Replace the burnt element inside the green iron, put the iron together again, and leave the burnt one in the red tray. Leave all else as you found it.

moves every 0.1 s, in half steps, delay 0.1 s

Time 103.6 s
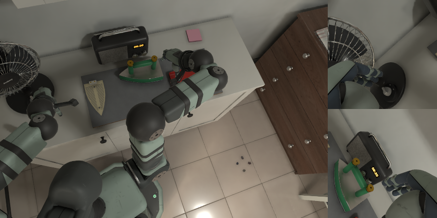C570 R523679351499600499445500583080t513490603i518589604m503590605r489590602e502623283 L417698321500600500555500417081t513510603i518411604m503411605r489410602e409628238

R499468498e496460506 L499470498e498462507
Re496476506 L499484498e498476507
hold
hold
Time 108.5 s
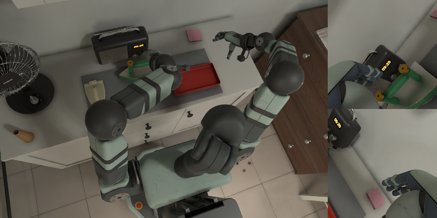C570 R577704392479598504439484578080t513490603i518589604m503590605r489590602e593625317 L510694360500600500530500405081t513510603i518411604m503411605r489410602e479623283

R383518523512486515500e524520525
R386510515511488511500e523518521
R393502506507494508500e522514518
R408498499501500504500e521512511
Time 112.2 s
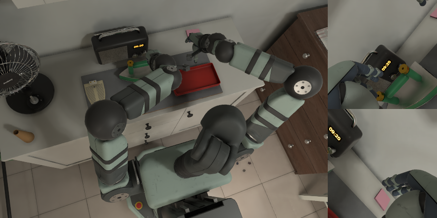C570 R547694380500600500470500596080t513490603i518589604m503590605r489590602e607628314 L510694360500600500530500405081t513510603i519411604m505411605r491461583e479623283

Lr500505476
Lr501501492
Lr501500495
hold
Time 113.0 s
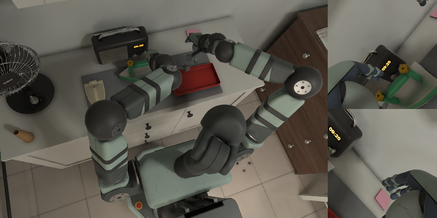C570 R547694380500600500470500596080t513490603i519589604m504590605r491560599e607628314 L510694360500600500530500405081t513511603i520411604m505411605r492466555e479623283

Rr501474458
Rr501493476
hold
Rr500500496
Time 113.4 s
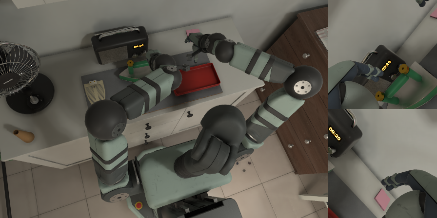C570 R547694380500600500470500596080t513489603i520589604m505590605r492533559e607628314 L510694360500600500530500405081t513511603i520411604m505411605r492466555e479623283

R495500498t500503501i500494501m500497500 L497500499500506500500t500497501i500506501m500503500
R489502498t500506501i500491501m500493500 L492504501500520500500t500494501i500509501m500507500
R482506498500502500500t500509501i500489501m500490500r500500499 L483508506500536500500t500491501i500511501m500510500
R474508499t500511500i500489500m500489500 L475510512500552500500t500489500i500511500m500511500
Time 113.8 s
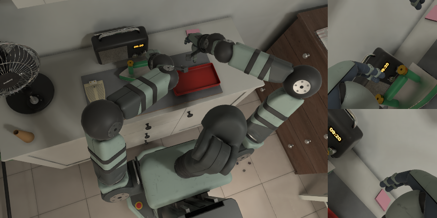C570 R546695380500600500471500596074t513495605i520580605m505583605r491534556e605628315 L509695361499600500516500401074t513505605i520420605m505417605r492466555e474624283

R468510499500504500500t500511500i500489500m500489500 L469512514500566500500t500489500i500511500m500511500
R464514501500504500500t500511500i500489500m500489500 L469514514501572497500t500489500i500511500m500511500
R458516501502506499500t500511500i500496500m500489500e460502524 L469516514501572497500t500489500i500504500m500511500
R453518501502506499500t500506500i500496500m500495500e453502524 L469514514500572500500t500494500i500504500m500505500
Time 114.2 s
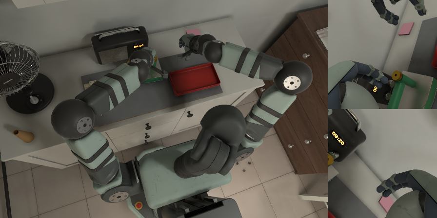C570 R538698381500600500474500597047t513508605i520568606m505570605r491534556e598627319 L503698364500600500467500406048t513492605i520432606m505431605r492466555e456629285

R453518501500506500500t500504500i500497500m500495500 L470514516500574500500t500496500i500503500m500505500
R453518501500504500500t500503500i500498500m500498500 L470514516502574499500t500497500i500502500m500502500
R452518499500504500500t501519497i500491499m500490498r500500498 L470516516502574499500t501481497i500509499m500510498r500500498
R451518501500506500500t500501500i500499500m500499500r500500499 L470514516502572499500t500499500i500501500m500501500r500499500
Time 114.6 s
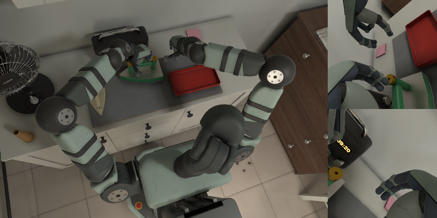C570 R528702381501600500478500597035t513516604i520564605m505564605r491534555e587628322 L496702368500600500423500436035t513484604i520436605m505436605r492466555e447636290

R451518501502506499500t500498500 L470516516501572502500t500502500r500500501
R453518501502506499500r500500501 L470516516501572502500r500500501
R457518499 L471516515500574500500
R460516500501504502500 L471516513500574500500
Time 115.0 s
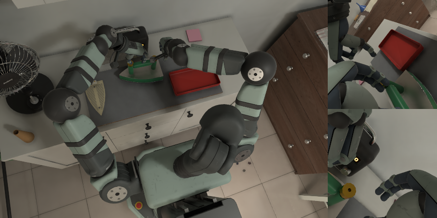C570 R518706382501600500482500598037t513515604i520564606m505564605r491534555e576629325 L489705372500600500401500484037t513485604i520436606m505436605r492466556e449645300

R464514501501504502500 L473516512500572500500
R472512500500504500500 L473516512500568500500
R478508500 L476514511500560500500
R485506499500502500500 L483510506500546500500
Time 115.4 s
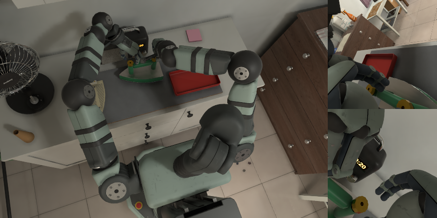C570 R511709382501600500484500599037t513514604i520564606m505564605r491534555e568631326 L483709376500600500406500534038t513486604i520436606m505436605r492466555e456657313

R491502499 L490504502500528500500
R497500497
hold
L501498497
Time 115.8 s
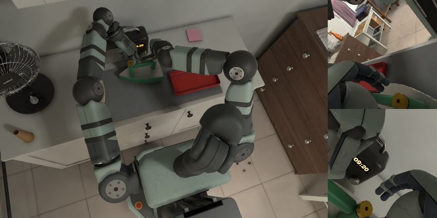C570 R509710383501600500485500599037t513514604i520564606m505564605r491534555e567632326 L482710376501600500411501546038t513486604i520436606m505436605r492466555e458661316

hold
hold
hold
L500498496
R504498499 L502496493
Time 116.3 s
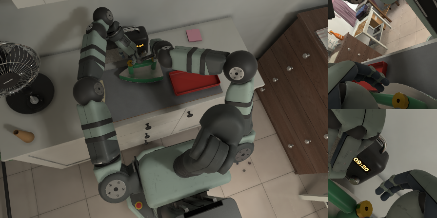C570 R510710383501600500485500599037t513514604i520564606m505564605r491534555e567632326 L482710376501600500411501545038t513486604i520436606m505436605r492466555e458662316

hold
hold
hold
R503514503500504500500t500501500i500499500m500499500 L505516502500504500500t500499500i500501500m500501500
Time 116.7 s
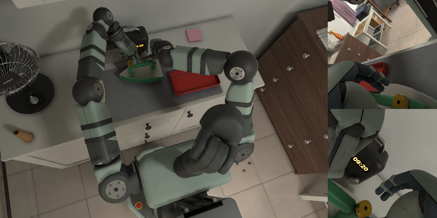C570 R510710383501600500485500599037t513514604i520564606m505564605r491534555e567632326 L482709376501600500411500545038t513486604i520436606m505436605r492466555e458661315

R507526506500508500500 L510530505500508500500
R507532506500508500500 L510536505501508502500
R504530505 L507532502501506502500
R502526499502502499500 L504528499
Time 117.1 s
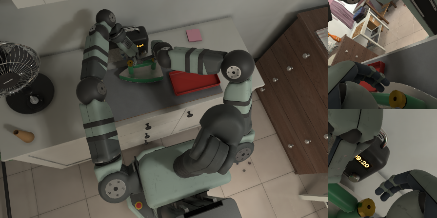C570 R511715384501600500489500599036t513515604i520563606m505564605r491534555e565635328 L484715378500600500413500549036t513485604i520436606m505437605r492466555e461666318

R501522497 L503524497
R501514497 L500514496
hold
hold
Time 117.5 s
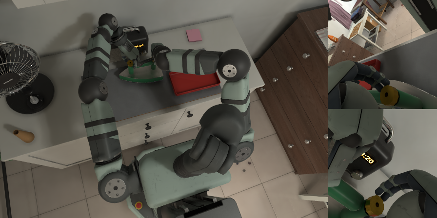C570 R511719384501600501490499600036t513515604i520563606m505564605r491534555e564636330 L484720378500600500413500550036t513485604i520437606m505437605r492466555e461667318

hold
R500498496t500503500i500496500m500496500 Lt500497500i500504500m500503500
Rt500507500i500494500m500493500 L502496495t500493500i500506500m500507500
R500498496500498500500t500510500m500495500 L502496495500498500500t500490500m500505500
Rt500504500i500494500m500495500 Lt500496500i500506500m500505500
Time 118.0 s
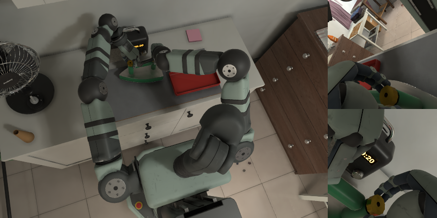C570 R511719384501600501489500599025t513521604i520558606m505558605r491534555e564636329 L484719377500600500413500550025t513479604i520442606m505442605r492466555e460667318

R501498497500496500500t500499500i500497500 L501498497500496500500t500502500i500505500m500505500
R500498500500486500500t500503499i500497499m500498499r500500499 L501498497500486500500t500497499i500502499m500502499
R502498499498450501500t500507498i500497498m500498498r500500497 L501498497500450500500t501491498i500503499m500502499r500500498
R501500497498412501500t500505499i500498499m500499499 L501498497500412500500i499504498m500502498
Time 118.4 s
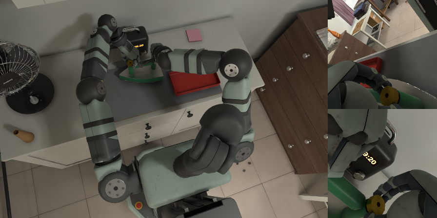C570 R511719384501600500473500596022t513521604i520556605m505556605r491534554e569635331 L484719378500600500406500534022t512478604i520443605m505445605r492466555e457663316

R503498497498394501500t500506499i500497500m500498500 L503496497500394500500t501491498i499505499m500503499r500500497
R501498497500390500500t500507498i499496499r500500498e582534537 L503496497500390500500t502491498i499506499m500504499e441442435
R501500497500388500500i499495499m500496499r500500498 L503496497500390500500t503489497i499506499m500504499r500500498
R501500497499388498500r500500498 L503496497500390500500t504487497r500500498
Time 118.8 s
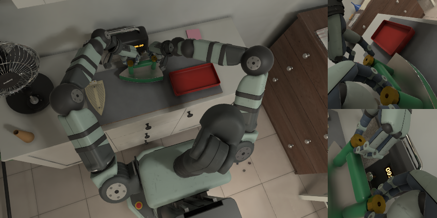C570 R511719384501600500413501549021t513522604i520557605m505556605r491534552e586640337 L484719377500600499410500457020t511478604i520445605m505446604r492466552e445649302

R501498497499388498500r500500498 L505496496500388500500r500500498
R500498496498388501500r500500498 L505498496500388500500r500500498
R500498496498388501500t500508499r500501498 L506498498500390500500r500500498
R502498495497388499500t500510498i500495499r500501498 L507498497500390500500t505488497r500500498
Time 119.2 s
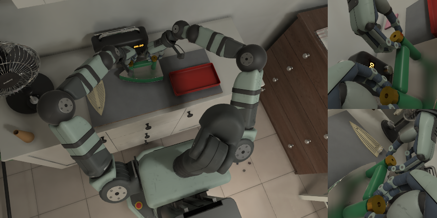C570 R510719384500600501405501470021t513522604i519556605m505555605r491534549e581649344 L483719377500600499469499405020t511478604i519445605m505446605r492466550e447641296

R502498495499390498500t500511497m500496498 L507498497500390500500e586480530
R502498495499396498500t500512497i500494498m500495498r500501499 L508498499501396502500e596492539
R502498495497434499500t500507498i499496499m500497499r500501499 L508498499501434502500m500504498r500499499
R504498494498476501500t500509498 L508498499500476500500
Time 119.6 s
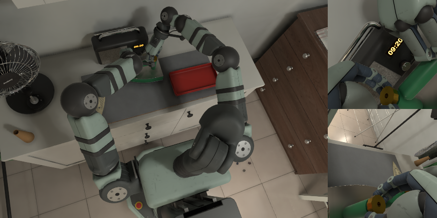C570 R510719384501600500445501416021t513522604i520556605m505555604r491536548e566661348 L483719377500600500536500407020t511478604i519445605m505446604r492466548e463638301

R504496494500496500500t500510498i499495499m500496499r500501499
Rt500510498i500496499m500497499
R503498497t501511497m500496498 L506498500500500500500t506488497r500499499
Rt501513497i500495499
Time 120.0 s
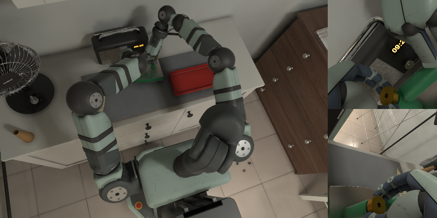C570 R510719384501600501447501415021t512522604i520555605m505555605r491536547e566661348 L483719377500600500538500407020t511478604i519445605m505446604r492465547e463638301

Rt501509498i499496499m500497499 L509498501500502500500t504491498i500504499m500503499
R503498497500508500500t500503500i500499500m500499500 L509500501500506500500t501497500i500501500m500501500
R503498497500520500500t500499500i500501500m500500501 L509498501499518498500t499500500i500499500m500499500r500501501
R503498497500554500500t500499500m500501500 L506498500499554498500t499500500
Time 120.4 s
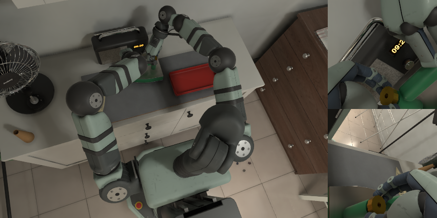C570 R511719384501600500442501419022t512521604i520556605m505556605r491536547e567660348 L483719377500600500533500406022t511479605i520444606m505445605r492465547e462638300

R501498497503588501500t501499500i500501500 L506500500500590500500t500501500i500499500m500499500
R501498497503606501500t501499500i500501500m500501500 L501498497500608500500m500499500
R502498499503610501500t500497500i500503500m500503500e574454474 L499498498500610500500t500503500i500497500m500497500
R502500499501610502500 L500498500502610499500i500497500m500497500
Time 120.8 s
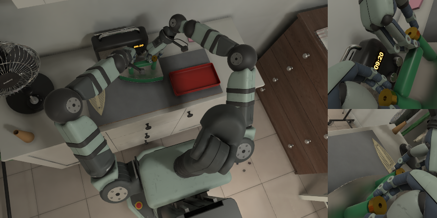C570 R511719384501600500403501476026t512520604i520558605m505558605r491536547e582648343 L484719377500600500463499407026t511481605i520443606m505443605r492465548e446642296

R503500501503610501500r500500501 L500500500502612499500i500497500
R502498499503610501500t500499500m500501500r500499504 L499500498500612500500
R499496498503612501500i500501500 L499500498500612500500
R499496498503610501500r500499504 L499500498502610499500i500499500r500500502
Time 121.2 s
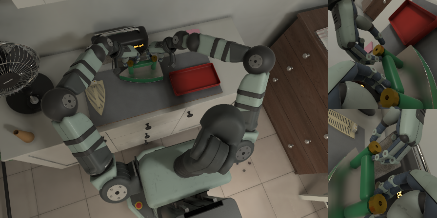C570 R511719384501600500416501554030t512518604i520560605m505560605r491536550e586640337 L484719377500600500407500463030t511483605i520440606m505440605r492465548e446650303

R500496500503610501500r500499503 L499500496500610500500t501500500r500501504
R500498500503610501500m500501500r500499504 L499500496500610500500m500499501r500501505
R500498500503602501500r500499503 L500500496500602500500r500501505
R499496498503566501500 L500500496500564500500m500499500
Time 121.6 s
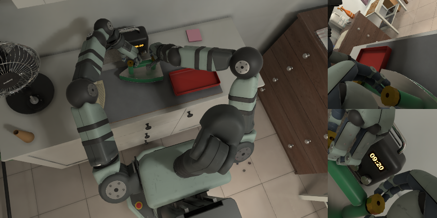C570 R511719384501600500479500598030t512518604i520561605m505561605r491534554e568635330 L484719378500600500409500541031t512483605i520439606m505439605r492466553e458664317

R499498496501526502500r500500501 L500498496500524500500r500500502
Rr500500501
R501498497500500500500 Lr500500501
Rt501502500i500498500m500499500 Lt500498500i500503500m500501500
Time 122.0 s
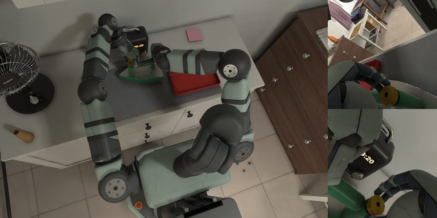C570 R511719384500600501490499600030t512518604i520561605m505561605r491534555e564636329 L484719377501600500414500550031t512483605i520439606m505439605r492467555e460667318

Rt501505500i500495500m500495500 Lt500494500i500506500m500504500
L500498496i500506500
R501500497500498500500t500504500i500495500m500495500 L500496496500498500500t500495500i500505500m500504501
Rt500500499i500498500 Lt501500500i500501500m500504501
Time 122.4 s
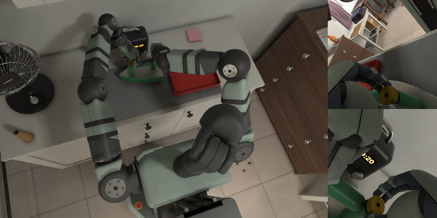C570 R511719384501600500490500599023t513521605i520557606m505556605r491534555e564636329 L484719377501600500413500550023t512479605i520443606m505443605r492467555e460667318

R502500499500496500500t500505499i499497499m500499499 L501498497500496500500t501496499i500504499m500501500
R501500497500486500500t501511497i499495498m500497498r500500497 L501498497500486500500t501490497i499506498m500502498r500499498
R501500497499450498500t501515497i499493498m500495498e553504521 L501498497500450500500t501485496i499509497m500504497r500500497
R501500497497412499500 L500496496500412500500m500505498
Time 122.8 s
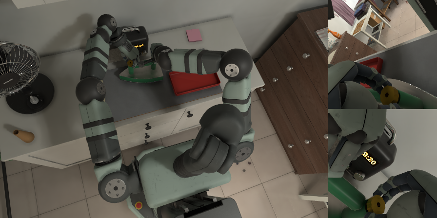C570 R511719384501600500473500596020t513522604i520556605m505555604r491534553e569636331 L484719378501600500406501535020t511477604i520444606m505445604r492466554e457663315

R503500497498394501500r500500498 L503496497498392501500t503486496i499510497r500500498
R501500497498390501500r500500498 L503496497498390501500r500500498e444444436
R501500497499388498500i499492498r500500498 L503496497500390500500r500500498
R501500497500386500500r500500498 L503496497501390502500t505485496i498508498r500500498
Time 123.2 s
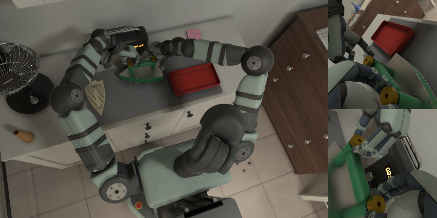C570 R511719384501600500413501549020t513523604i520556605m505555605r491534551e586640337 L483719377500600499410500457020t510478604i521446605m505446605r492466551e444649302

R501500497500388500500 L504496499501390502500
R501500497498388501500r500501498 L504496499500390500500r500500498
R499500498497390499500 L504496499502390499500
R501500497499388498500 L504498499500388500500e561472513
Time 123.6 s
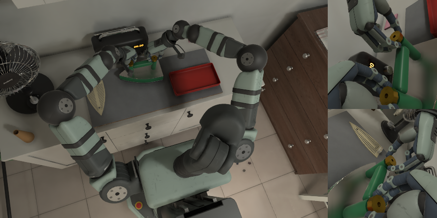C570 R510719384501600500405501470020t513523604i521556605m505555605r491535549e581649344 L483719377500600499469500405020t511478604i520445606m505445605r492466549e447641296

R500498496499388498500i498492498r500501498 L504498499500390500500r500499499
R500498496499396498500 L506498498500396500500
R502498495500434500500 L506498500501434502500
R502498495500476500500 L506498500501474502500
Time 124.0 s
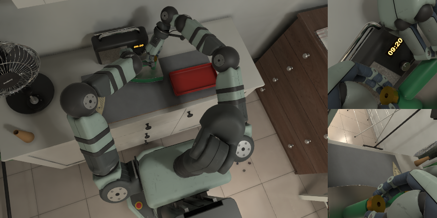C570 R511719384500600501445501416020t513523604i520556605m505555605r491536547e566661348 L483719377500600500536500407020t511478604i520445606m505445605r492465548e463637300

Lt505485496r500499499
hold
Rt500509497i499494498m500497499 L504498500499502498500t504489497i499506498m500503499
R501500497500506500500t500503500i500498500m500499500 L504498500499508498500t501496500i500502500m500501500
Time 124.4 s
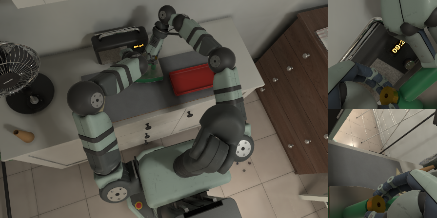C570 R511719384501600501447501415020t513523604i520556605m505555605r491536547e566661348 L483719377500600500538500407020t511478604i520445606m505445605r492464547e463638301

R501500497500518500500t500499500i500501500m500501500 L504498499500518500500t500501500i500499500m500499500r500501501
R501498497500550500500 L504498499500554500500
R503500497501584502500i500501500m500501500 L504498500500590500500i500499500m500499500
R503500497501602502500t501500500i500501500m500501500 L502498499500608500500t500500499i500499500m500499500
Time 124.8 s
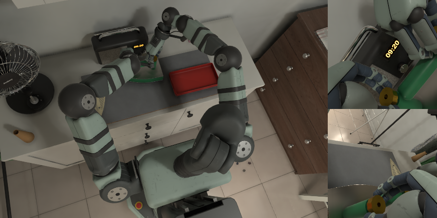C570 R511719384501600500421501439023t513521605i520557605m505557605r491536547e574654347 L484719377500600500502500400024t511480605i520444606m505444605r492465548e454638297

R501498497503604501500t500497500i500503500m500503500e570456476 L501496497500610500500t500502500i500497500m500497500e428540491
R500498500502604499500t500496500i500504500m500504500 L499498498502610499500t500504500i500496500m500495500
R503498501502604499500m500503500 L498500501502610499500t500504500m500497500
R502498499503604501500m500501500r500499503 L497500499500610500500t500502500i500497500r500500501
